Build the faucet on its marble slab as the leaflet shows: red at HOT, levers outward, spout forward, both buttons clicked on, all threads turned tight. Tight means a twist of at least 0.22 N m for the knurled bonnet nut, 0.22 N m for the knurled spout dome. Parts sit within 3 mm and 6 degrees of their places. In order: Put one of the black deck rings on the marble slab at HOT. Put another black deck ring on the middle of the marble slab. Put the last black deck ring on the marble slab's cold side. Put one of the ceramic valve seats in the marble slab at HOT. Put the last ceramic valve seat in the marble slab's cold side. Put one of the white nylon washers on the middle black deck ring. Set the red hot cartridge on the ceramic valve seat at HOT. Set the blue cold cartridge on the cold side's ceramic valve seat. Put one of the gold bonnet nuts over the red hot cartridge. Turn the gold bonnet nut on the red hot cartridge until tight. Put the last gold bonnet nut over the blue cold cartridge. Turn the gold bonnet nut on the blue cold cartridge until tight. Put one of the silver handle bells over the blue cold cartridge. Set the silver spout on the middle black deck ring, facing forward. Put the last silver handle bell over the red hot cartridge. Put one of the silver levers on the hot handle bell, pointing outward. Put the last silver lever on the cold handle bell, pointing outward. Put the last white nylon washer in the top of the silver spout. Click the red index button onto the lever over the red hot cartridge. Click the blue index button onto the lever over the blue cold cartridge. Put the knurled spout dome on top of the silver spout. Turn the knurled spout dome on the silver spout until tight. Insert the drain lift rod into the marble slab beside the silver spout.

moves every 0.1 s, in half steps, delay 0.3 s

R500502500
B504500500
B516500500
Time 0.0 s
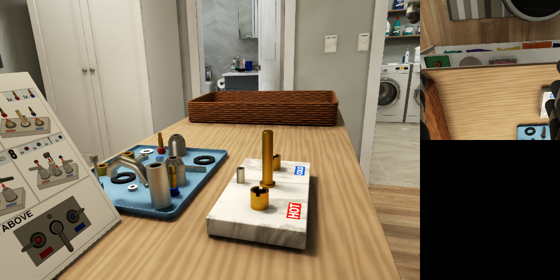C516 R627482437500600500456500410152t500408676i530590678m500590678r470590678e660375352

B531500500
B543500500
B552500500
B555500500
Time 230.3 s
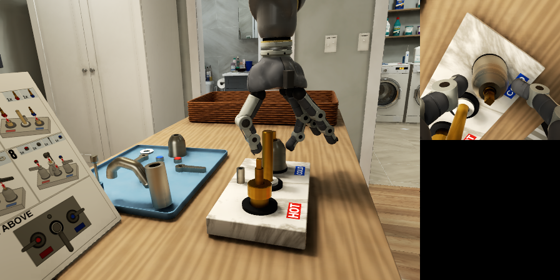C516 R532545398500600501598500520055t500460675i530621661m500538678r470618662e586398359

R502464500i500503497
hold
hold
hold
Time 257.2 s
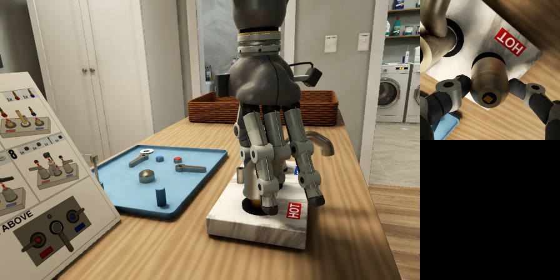C516 R518545358501600500526500403044t500465675i530603673m500532678r470596676e586401371

R502502500
R502502500
R502504498
R504504497
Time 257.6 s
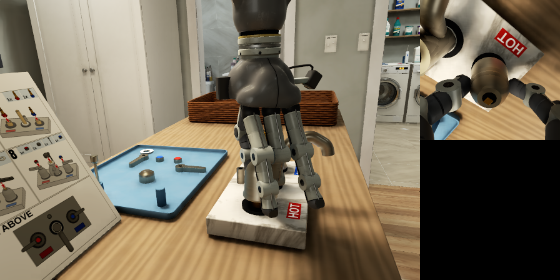C516 R518545358501600500525500403044t500465675i530603673m500532678r470596676e585401371

R504504497
R504504499
R504506499
R504508497
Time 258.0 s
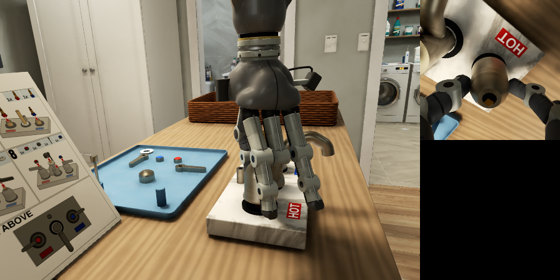C516 R518546358501600500525500403044t500465675i530603673m500532678r470596676e585402371

R504510497
R504510499
R504506499
hold
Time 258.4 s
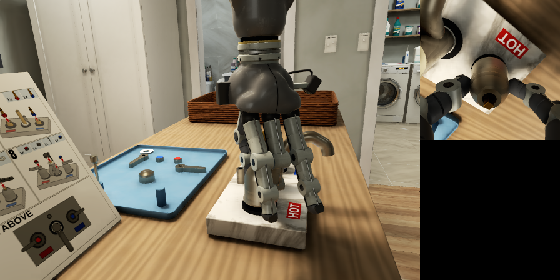C516 R518547358501600500526500403044t500465675i530603673m500532678r470596676e584402372

hold
R502502498t500506499i500503498m500491498
Rt500501500i500501500m500499500
Rt500498500m500501500
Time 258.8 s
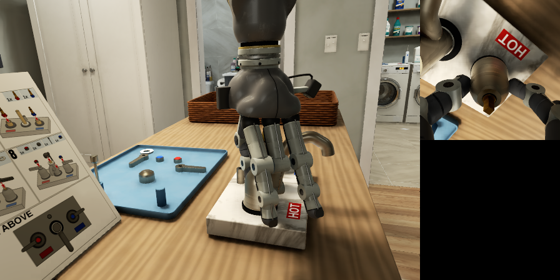C516 R518549358501600500525500403044t500465675i530603673m500532678r470596676e583403372

Rt500497500m500503500
Rt500496500i500500501m500503500
Rm500503500r500502499
Rt500499500i500507496m500503500r500510495
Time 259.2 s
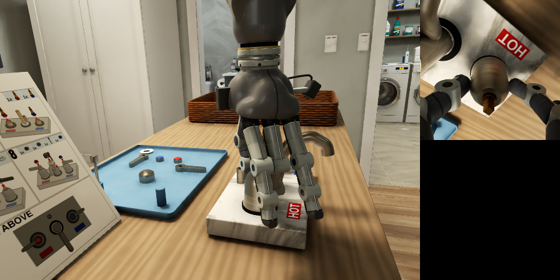C516 R518549358501600500525500403047t500463676i530603673m500534678r470596676e582403372

Rt500499500i500512492r500517491
R504494499i500514490r500516490
R504482499i500512490r500516489
R502468498i500509492r500513490
R502454500i500509492
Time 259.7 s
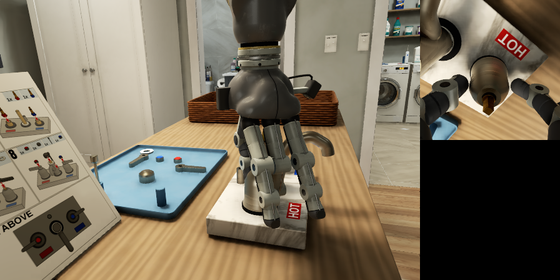C516 R518549358501600500526500403054t500460676i530611668m500538678r470608669e583403372

R502442500i500508493r500505496
R502430500
R502426498i500506495
R504428497i500503497
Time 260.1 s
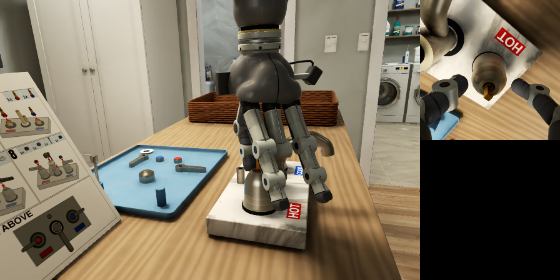C516 R518542358500600500526500403054t500460676i530617664m500538678r470622659e588400369

R504448499i500505496
R504476499
hold
hold
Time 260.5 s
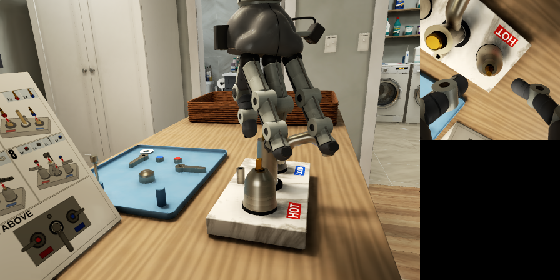C516 R518527358500600500526500403054t500460676i530622660m500538678r470625657e599395360

hold
Rt500497501m500503501
Rt500488504m500516504
Rt500465505m500534504
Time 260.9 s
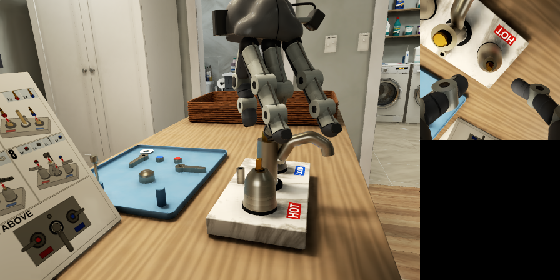C516 R518524358501600500525500403054t500460676i530625657m500538678r470625657e600394358

Rt500454500m500539500
Rt500460496m500535496
Rt500479496m500522496
Rt500490497
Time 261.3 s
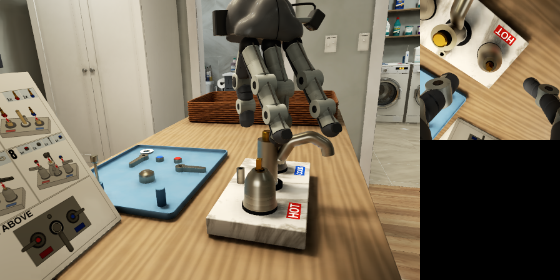C516 R518524358501600500525500403114t500431681i530625657m500569682r470625657e600394358

Rt500494498
hold
R497498505500506500500t500506499m500491500
R487500519500516500500t500512500m500487500
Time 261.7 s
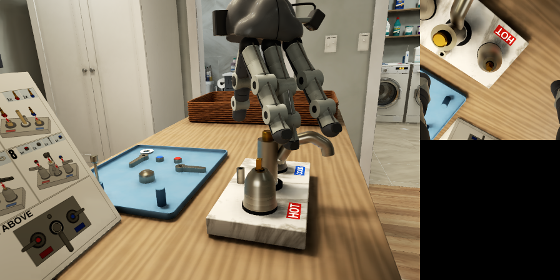C516 R518524358501600500525500403152t500410677i530625657m500591678r470625657e600394358

R479504528500522500500
R477506530498522500500t500509499m500490499
R477506528498522502500t500508499m500490499
R477506528500524502500t500507500m500489500
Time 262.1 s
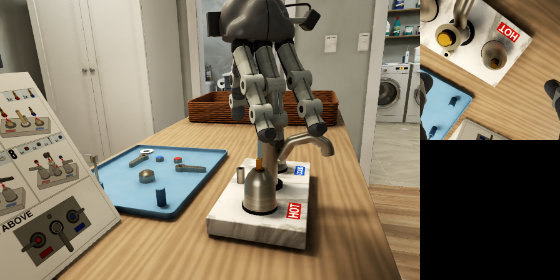C516 R514524362501600500515500401137t500418677i530625657m500579679r470625657e597395362

R477508528500524502500t500507500m500488500
R477510528500524500500t500507500m500488500
R477508528500524500500t500507500m500488500e454532551
R477508528500524502500t500508500m500488500
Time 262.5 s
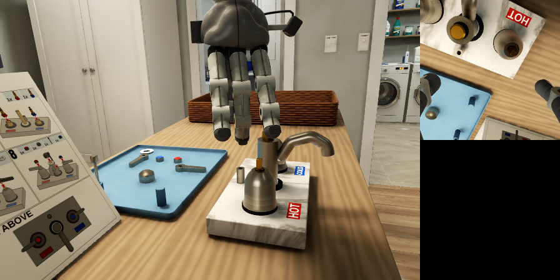C516 R509526368501600499499499400119t500425676i530625657m500568678r470625657e594397366

R477508530500524502500t500508500m500488499
R477510528500522502500t500509500m500488494
R477510528500524502500t500510499m500488488
R477510528500524502500t500510499m500487484
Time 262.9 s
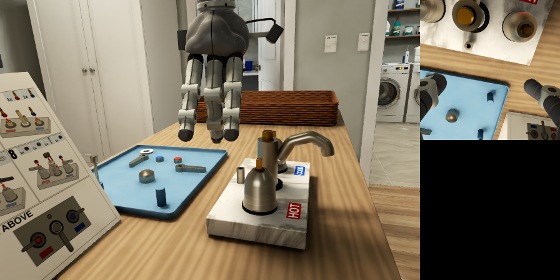C516 R503528375501600499480499402096t500434676i530625657m500552678r470625657e589401372

R477510528498524502500t500510499m500489488
R475508529498524502500t500509499m500490494
R477508528500522500500t500512491m500491498
R477510528500522500500t500512487m500495500
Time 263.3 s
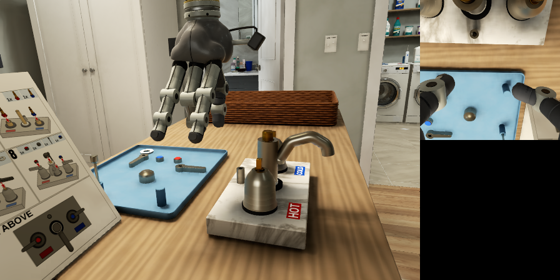C516 R496530382500600498459498409064t500446676i530625657m500533662r470625657e583405377

R477512528500524502500t500512484m500495500
R477510528500524502500t500511489m500495500
R477508528500524502500t500509495
R476508527500524502500t500507499
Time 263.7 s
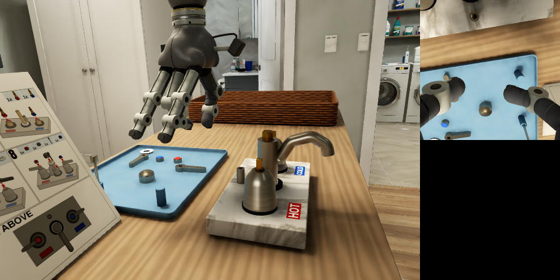C516 R490533389500600498443498418041t500461663i530625657m500525660r470625657e578409381

R477510528500524502500t500505501
R477510528500524502500t500507501
R477510528500522502500t500503500i500499501m500498499
R477510528500522502500t500504498i500496503m500494497r500497502
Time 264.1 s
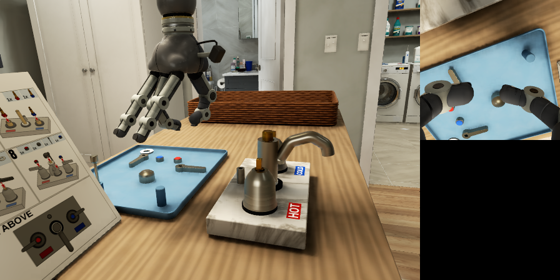C516 R485534395499600498430498428028t500470657i530625657m500521660r470625657e574412382

R477510528500524502500t500500499i500499500m500499500r500500499
R477510528500524502500t500503499i500498502m500497499r500498502
R477510528500524502500t500502501i500503497m500503502r500502498
R477510528500524502500m500503501
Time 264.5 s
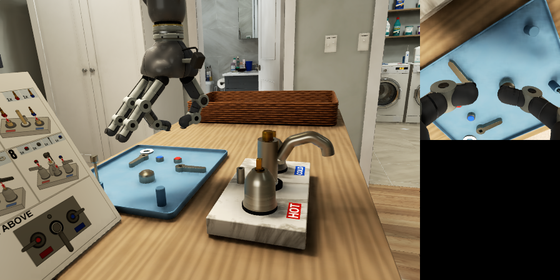C516 R478537403498600498417497445019t500475657i530622659m500518658r470622659e568417385

R477510528500524502500
R476510527500524502500i500503497
R477510528500524502500i500503497r500503497
R477510528500522502500i500503497r500503497
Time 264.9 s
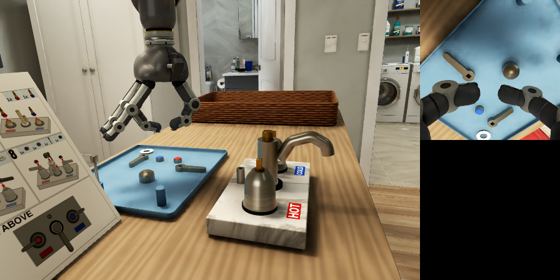C516 R473539409497600498409497459020t500477658i530621660m500520660r470620661e564421387

R477510528500522502500r500503497
R476510527500524502500i500503497r500503497
R477510528500524500500i500506494r500503497
R477510528500524502500r500504496
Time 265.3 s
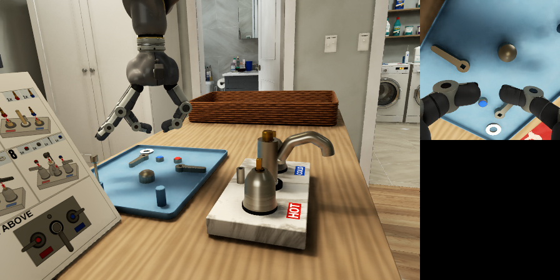C516 R467541415497600499403496477021t500477658i530619662m500521660r470618663e559426389

R479512528500524502500
R479510528502524502500r500506495
R476510527502524502500
R476512527500522502500
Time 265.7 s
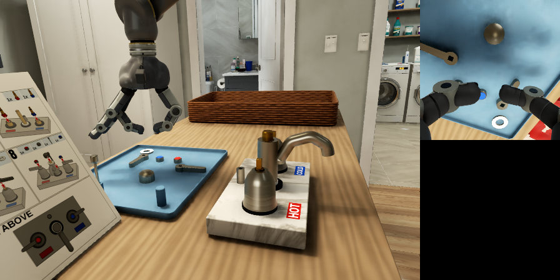C516 R460543423496600499400496498021t500477658i530619662m500521660r470615665e553435390

R480514526500522502500r500505496
R483516527500524502500r500505496
R482520524500522502500r500505496
R483528521502518502500r500504496
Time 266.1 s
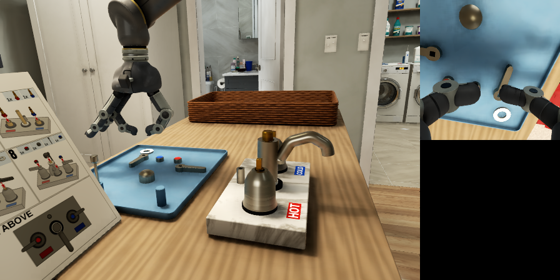C516 R455546429496600500401496514021t500477658i530619662m500521660r470618663e549441391

R489532518502516500500
R492534514500512500500
R497538507500508502500
R504542501
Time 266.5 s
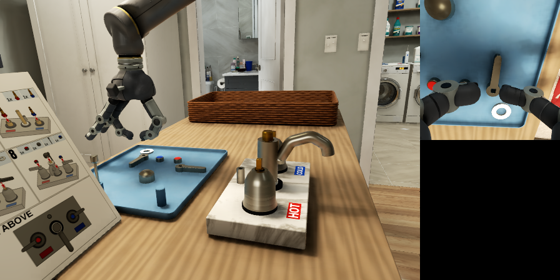C516 R449552435496600501405496532021t500477658i530619662m500521660r470623658e542454392

R506532499502502502500
hold
hold
hold
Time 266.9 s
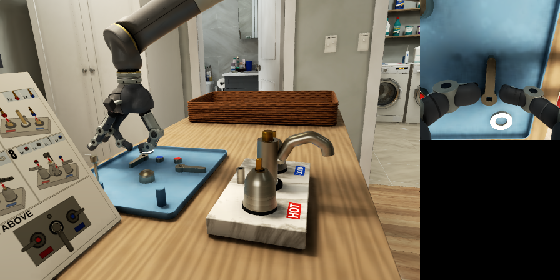C516 R448559437496600501406496535021t500477658i530619662m500521660r470624657e540460392

hold
R508502497
hold
R508504497
hold
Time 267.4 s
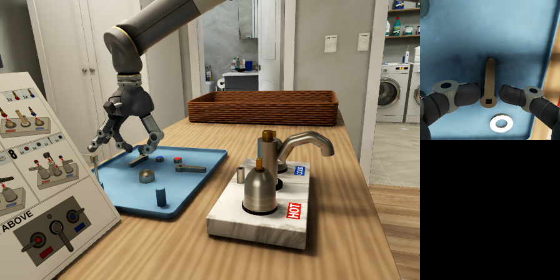C516 R448560437496600502407495536021t500477658i530619662m500521660r470624657e540460392

hold
hold
R508510497
R506522497500500502500
R508528497
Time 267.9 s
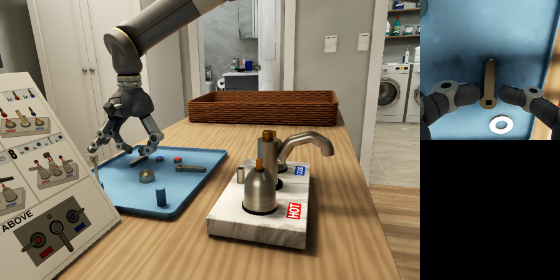C516 R448560437496600502407495536021t500477658i530619662m500521660r470624657e540461392

R510524496
R511518502
R512512510
R512508512
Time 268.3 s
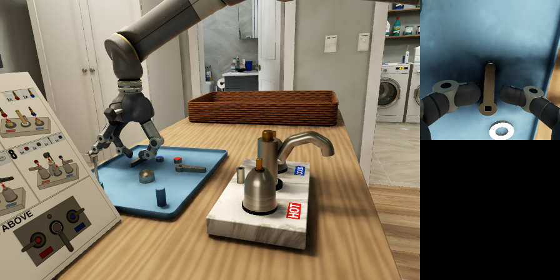C516 R448564437495600502407495535021t500477658i530619662m500521660r470624657e539462393

R514504508
R511502504
hold
hold
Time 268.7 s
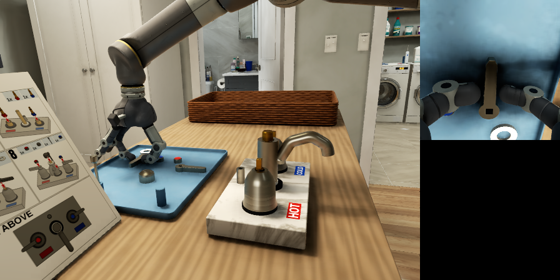C516 R448567439495600502407495536020t500477658i530619662m500521660r470624657e539465394

hold
Rt500504500m500495500
hold
Rt500504500m500495500
Rt500503500m500495500
